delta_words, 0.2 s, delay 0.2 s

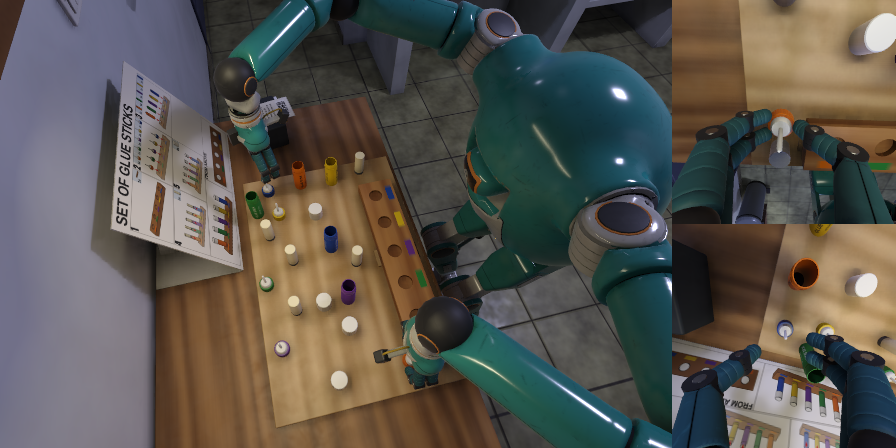R -178 668 527, 1 100 -1, 54 -1 -84, 49, tips 0 -34 145, 12 32 147, -12 32 147. L 129 718 121, -1 100 0, -22 0 98, 22, tips 0 18 145, 12 -21 146, -12 -21 146. Base. Camera 780, -1 87 49, 100 1 0

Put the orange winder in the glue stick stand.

R right 0 open 1t500500500i500500500m500500500 L right 21 up 4 away 76 tipaway 0 close 15t500491497i500506498m500507498
